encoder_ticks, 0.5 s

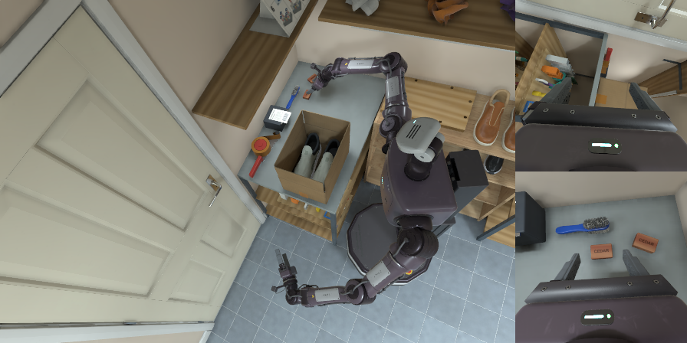R joints 51 102 -83 74 -23 10 -79, 406 -762 916, 56 -27 -79, -43 -90 0, 80. L joints 45 32 -83 34 14 73 -21, 606 177 818, 30 -95 -5, 13 -1 99, 110. Torso joints 736. Base. Camera 351 465 2394, 22 -42 -88, -97 -2 -23
2627,3203,1108,2890,1790,2166,1152,80,2563,2413,1098,2439,2212,2873,1814,110,736,0,0,2048

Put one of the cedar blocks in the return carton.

2608,3125,1094,2800,1823,2179,1153,80,2563,2413,1098,2439,2212,2873,1814,110,736,0,0,2048
